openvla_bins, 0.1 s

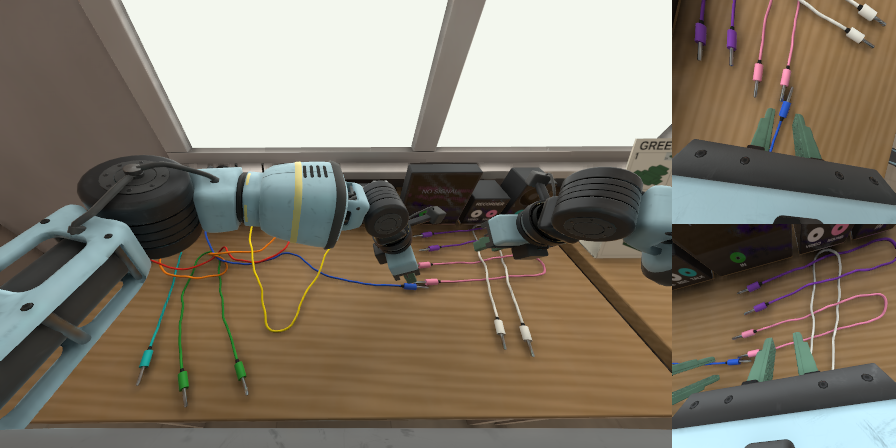R 322 46 479, -1 34 94, 100 -1 1, 26. L 161 105 503, 42 62 66, 4 72 -69, 26. Base. Head 0 46. Camera 502, 0 -70 -72

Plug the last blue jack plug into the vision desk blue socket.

128 128 128 128 128 128 61 130 134 135 128 133 133 54 128 128 128 128 128
